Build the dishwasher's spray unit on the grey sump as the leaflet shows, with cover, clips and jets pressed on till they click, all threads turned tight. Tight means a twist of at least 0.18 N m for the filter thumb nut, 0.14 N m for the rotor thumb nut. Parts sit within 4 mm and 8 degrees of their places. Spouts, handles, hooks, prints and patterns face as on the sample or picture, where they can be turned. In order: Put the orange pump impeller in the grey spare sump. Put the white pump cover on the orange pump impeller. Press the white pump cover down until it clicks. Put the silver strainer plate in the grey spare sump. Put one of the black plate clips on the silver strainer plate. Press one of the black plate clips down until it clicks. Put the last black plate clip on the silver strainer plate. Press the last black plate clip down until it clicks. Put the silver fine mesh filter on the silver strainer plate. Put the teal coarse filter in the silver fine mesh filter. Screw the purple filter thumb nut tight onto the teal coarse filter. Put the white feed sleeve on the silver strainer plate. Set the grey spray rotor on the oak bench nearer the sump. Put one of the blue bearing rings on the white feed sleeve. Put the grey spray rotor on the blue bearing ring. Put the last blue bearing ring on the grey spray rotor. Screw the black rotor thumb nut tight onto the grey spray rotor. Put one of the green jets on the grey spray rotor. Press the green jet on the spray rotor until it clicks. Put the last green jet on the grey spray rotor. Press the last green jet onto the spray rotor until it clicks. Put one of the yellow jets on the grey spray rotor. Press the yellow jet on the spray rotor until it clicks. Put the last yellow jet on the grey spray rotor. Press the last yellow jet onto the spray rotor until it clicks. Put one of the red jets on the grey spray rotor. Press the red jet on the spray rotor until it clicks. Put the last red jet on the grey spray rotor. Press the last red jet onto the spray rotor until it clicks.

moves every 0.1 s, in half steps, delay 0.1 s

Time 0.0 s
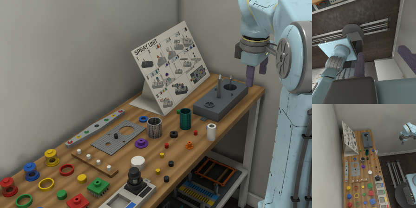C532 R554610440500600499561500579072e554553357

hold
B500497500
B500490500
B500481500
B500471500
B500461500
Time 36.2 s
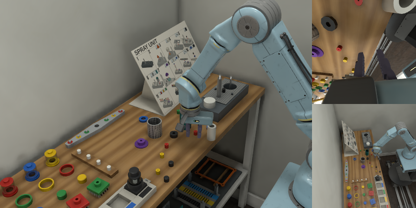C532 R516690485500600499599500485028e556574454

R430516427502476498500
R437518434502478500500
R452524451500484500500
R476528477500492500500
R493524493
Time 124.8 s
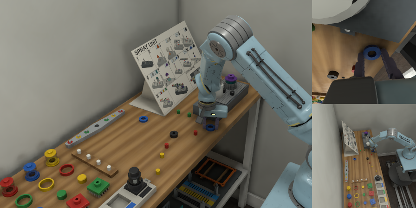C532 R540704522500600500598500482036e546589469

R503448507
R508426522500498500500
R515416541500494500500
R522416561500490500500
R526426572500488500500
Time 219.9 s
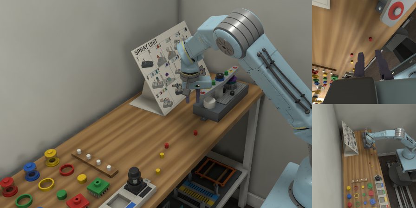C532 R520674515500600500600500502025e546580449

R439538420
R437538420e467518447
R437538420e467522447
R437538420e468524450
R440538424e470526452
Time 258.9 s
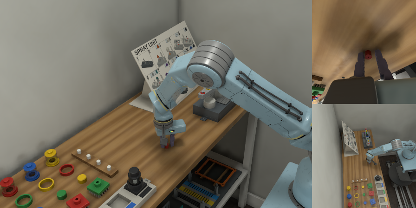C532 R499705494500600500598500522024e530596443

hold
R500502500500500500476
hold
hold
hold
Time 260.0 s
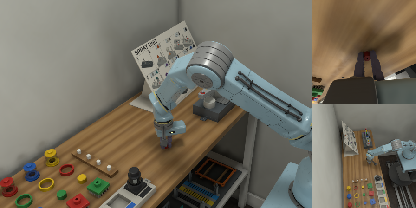C532 R499703494500600500598500522014e530596442

R526436527
R543432546
R555436558
R560440562
R562446562
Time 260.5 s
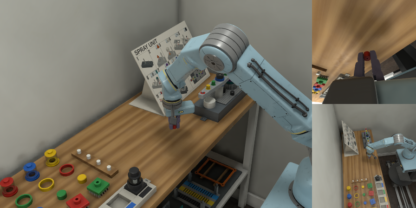C532 R510686506500600500598500522014e540585448

R562444564e536474529
R562444564e534478528
R562444564500502500500
R561444566
R560448563
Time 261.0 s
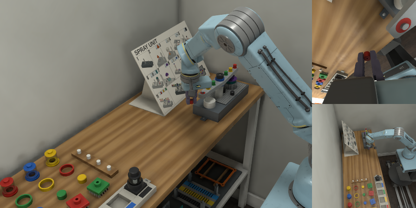C532 R527671524499600500598501521014e551579456

R556462561
R551482554
R531504532
R512518512
R500520502
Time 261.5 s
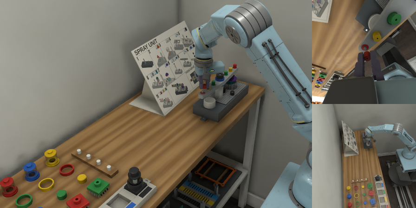C532 R537667535499600500598501521014e556578464

R498514500
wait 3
R500500500
hold
hold
R496502501
R491506503500500498500
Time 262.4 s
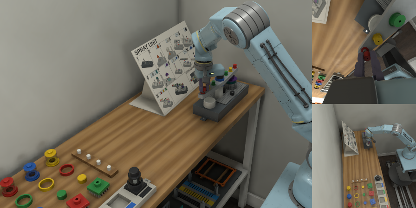C532 R537669535499600500598501521014e555579464

R493508503
R498512502502500498500
R500516498505498497500
R501518496507498493500
R502510498507498495500
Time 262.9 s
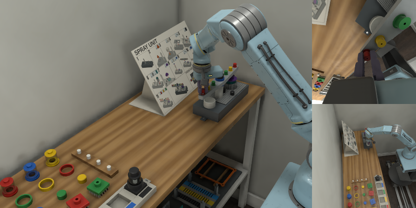C532 R536672535502600502598497522014e552581463

hold
R500500500500500500500
hold
R500502500500500500510
R500502500500500500507
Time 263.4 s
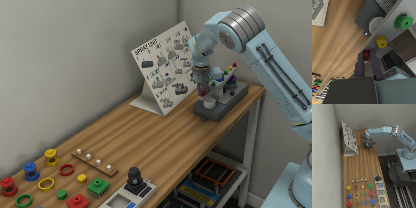C532 R536673535504600505597495522014e552581463

hold
hold
R500496500
R498486500498500502500
R498476500495500503500
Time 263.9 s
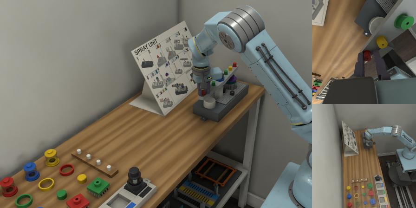C532 R536673535504600504597496522021e552581463

R500474500495500505500
R500476500495500505500
R500484500
hold
hold
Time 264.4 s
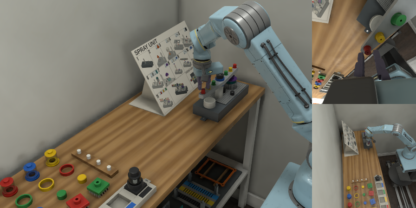C532 R536667535500600501598500522021e555579463

R500500500500500500486
hold
hold
hold
R500502500
R498512500503500496500
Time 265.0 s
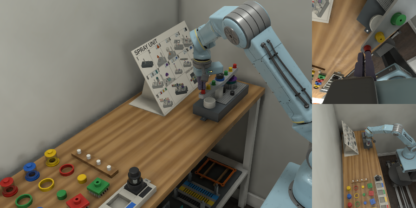C532 R536667535500600501598500522004e555579463

R498522498507500493500
R498526498509500494500e474514485
R498526498507500495500e476514488
R498534498505500495500e480514496
R498538498505500495500
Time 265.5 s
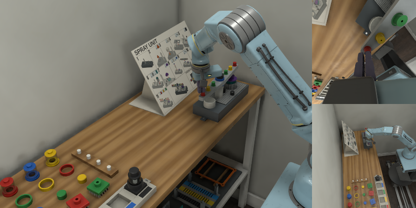C532 R535671534505600507597494522004e550581460

R498536498
hold
hold
hold
R500518500491500505500
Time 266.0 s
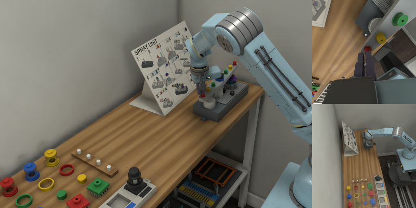C532 R535672534507599510597491522004e549581459

R502504502486500508500
R502488502486500510500
R502474502488500510500
R502468502493500507500
R502466500
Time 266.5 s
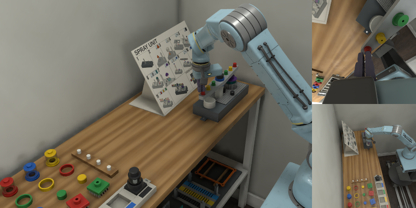C532 R536667535501600501598499522004e554579463

R500458498
R502444498500500502540
R508430489500500502540
R514424478498500500540
R522432467500500500540
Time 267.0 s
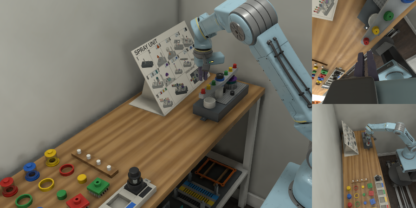C532 R537652533500600500597500522018e561572458

R527448464500500500540
R524464468500500500533
R516480480
R506492489
R503498496
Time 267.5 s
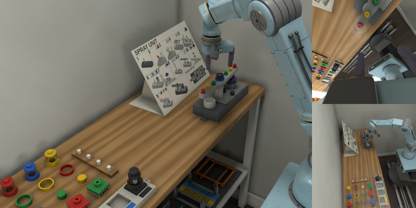C532 R542641526500600501598500522072e569566451

hold
hold
hold
hold
hold
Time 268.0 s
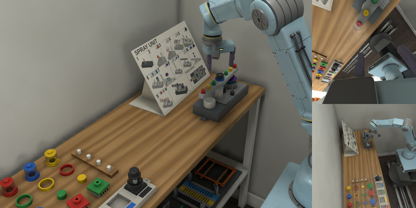C532 R542641525500600501598500522072e569566451

hold
hold
hold
hold
hold
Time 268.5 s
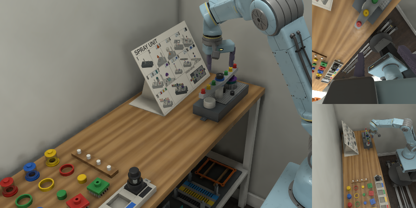C532 R542641525500600501598500522072e569566451

done
